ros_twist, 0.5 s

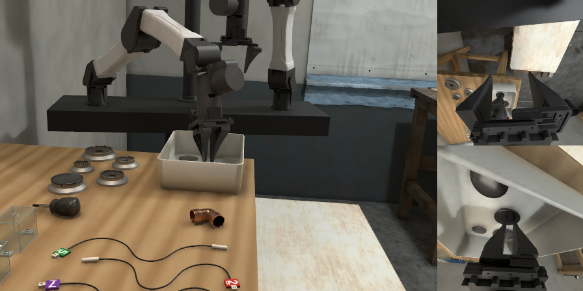R 514 16 24, 39 6 -92, -16 99 0, 13. L 252 97 210, 2 -1 -100, -2 100 -1, 75. Camera 1573 -88 384, -95 11 -29, 11 99 5

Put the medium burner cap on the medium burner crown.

right_twist: {linear: {x: -0.001, y: 0.001, z: 0.012}, angular: {x: 0.00, y: 0.01, z: 0.03}}
right_gripper: {position: 0.050}
left_twist: {linear: {x: 0.000, y: 0.000, z: 0.000}, angular: {x: 0.00, y: 0.00, z: 0.00}}
left_gripper: {position: 0.075}
